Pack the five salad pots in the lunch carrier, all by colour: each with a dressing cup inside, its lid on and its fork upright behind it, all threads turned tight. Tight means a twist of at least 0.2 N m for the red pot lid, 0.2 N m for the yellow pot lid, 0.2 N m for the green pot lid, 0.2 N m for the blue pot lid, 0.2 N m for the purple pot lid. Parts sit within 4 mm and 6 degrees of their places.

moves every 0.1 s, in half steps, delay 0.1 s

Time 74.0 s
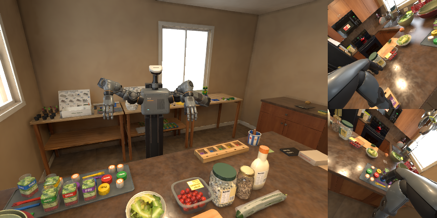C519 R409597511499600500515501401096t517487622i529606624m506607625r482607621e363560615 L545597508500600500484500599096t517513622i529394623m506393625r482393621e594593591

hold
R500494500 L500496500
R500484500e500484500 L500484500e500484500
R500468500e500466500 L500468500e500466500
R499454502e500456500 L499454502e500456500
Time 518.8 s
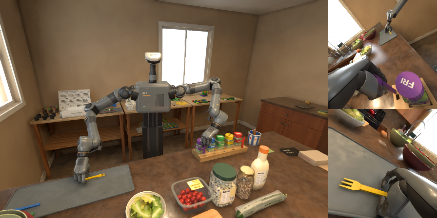C519 R388673438500600500507500400011t517527607i526565609m506544575r487540567e361599544 L574642487496600501579503562000t517465624i524444625m506455564r486457557e606551575

R499502502i500502501 L513512512490500503500
L509510510493500501500
Rt500498501
Ri500501500
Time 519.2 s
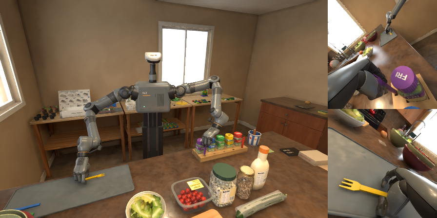C519 R388673438500600500508500400012t517527608i526567610m506544575r487540567e361598544 L577644490494600494579508561000t517465624i524444625m506455564r486457557e605548576

hold
hold
R500486500t500499500 L499502497
R500466500 L499504497
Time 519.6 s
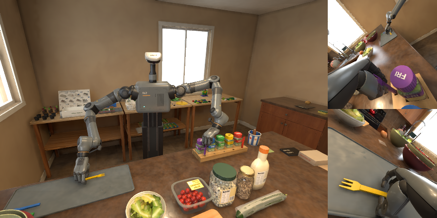C519 R388673438500600500508500400013t517526608i526567610m506544575r487540567e361598544 L577644490494600494579508561000t517465624i524444625m506455564r486457557e605548576

R500450500t500500499i500499499 L498508495
R499450502t500501499 L498512495
R502468501 L499512497
R502488501 L500510500t503484494
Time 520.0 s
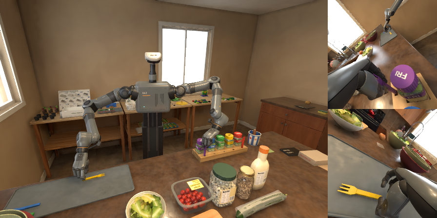C519 R387663438500600500507500400013t517526608i526567609m506544575r487540567e358592544 L576646489494600495579508561000t517465624i524444625m506455564r486457557e606550575

hold
L500502500
hold
hold
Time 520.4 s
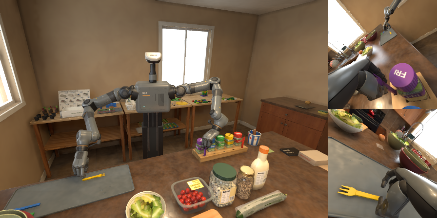C519 R388663438500600501507501400013t517526608i526567609m506544575r487540567e358592545 L576647489494600495579508561000t516465623i524444625m506455564r486457557e606551575

hold
hold
hold
L501500503
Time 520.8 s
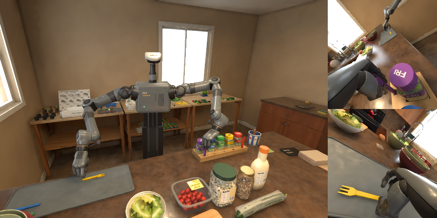C519 R388663438500600500507500400013t517526608i526567609m506544575r487540567e358592544 L576647489494600495579508561000t516465623i524444625m506455564r486457557e606551575

hold
hold
R500500500
hold
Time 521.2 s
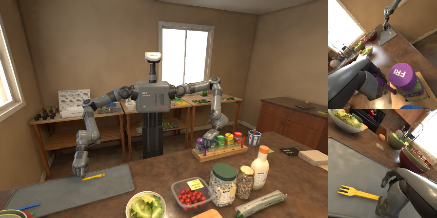C519 R388663438500600500507500400013t517526608i526567609m506544575r487540567e358592544 L577647489494600495579508561000t516465623i524444625m506455564r486457557e606550575

R498514499 L500508500
R498540499 L500520500
R500556500 L501526503
R503556499 L502524501
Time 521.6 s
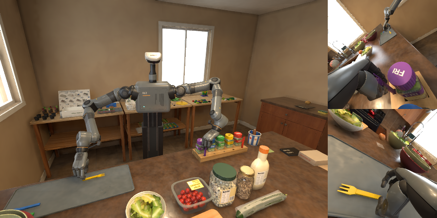C519 R387666438500600501507501400013t517526608i526567609m506544575r487540567e359594544 L576649489494600495579508561000t516465623i524444625m506455564r486457557e606552575

R500538500 L500518500
R500518500
R498512504500500500500
Rt500502500i500498500m500500499r500500499
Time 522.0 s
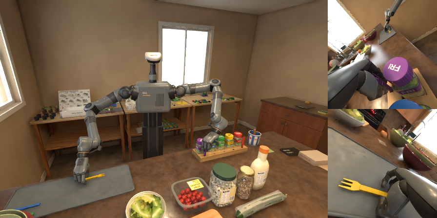C519 R388673437500600500507500400012t517526607i526566608m506544575r487540567e361599544 L577653489494600494579508561000t516465623i524444625m506455564r486457557e607555574

Rt501504500i500495499m500500497r500500497 Lt506484495
Rt501506499i500493498
Rm500500497r500500497
Rt500503500i500499500m500500497r500500497 L499500497
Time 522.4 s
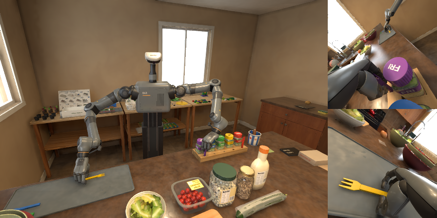C519 R387673438500600500508500400006t518530605i525561607m506544572r487540564e361599544 L577653490494600494579508561000t516465624i524444625m506455564r486457557e607555574

Rt499500501i500502501m500500497r500500497
Rt499498502i500504502m500500497r500500497
Rt499497502m500500497r500501498
Ri500504502m500500499r500501500
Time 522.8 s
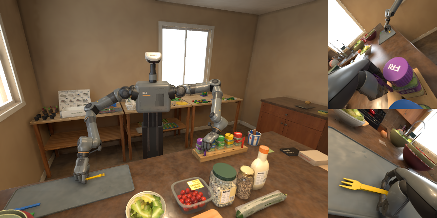C519 R388673438500600500508500400005t518531605i525561607m506544569r487540560e361599544 L577653489494600494579508561000t517465624i524444625m506455564r486457557e607555574

Rt499496502m500500501r500500502
R499506502m500500503r500500503 L499500497
R499502502i500503502m500500503
Rm500500503r500500502
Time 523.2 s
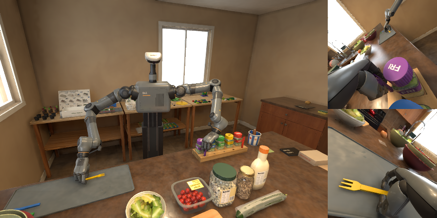C519 R388673437500600500508500400008t517530606i525563607m506544570r487541562e361599544 L577653489494600494579508561000t517465624i524444625m506455564r486457557e607555574

Rt500498501
Rm500500502r500499502
hold
Rt500502500i500498500r500500501 Lt503487496i499512495
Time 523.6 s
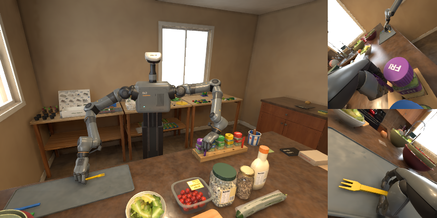C519 R388673437500600500508500400009t517529607i526564608m506544572r487540564e361599544 L577653489494600494579508561000t517465624i524444625m506455564r486457557e607555574

Rt501504500i500496500m500500499r500501499 Lt501496499i500504499
Ri500496499m500500497r500500497 Lt500501500i500499500
Rt500503500r500500497 Lt500501500i500499500
Rm500500497r500500497 Lt500502500i500498500
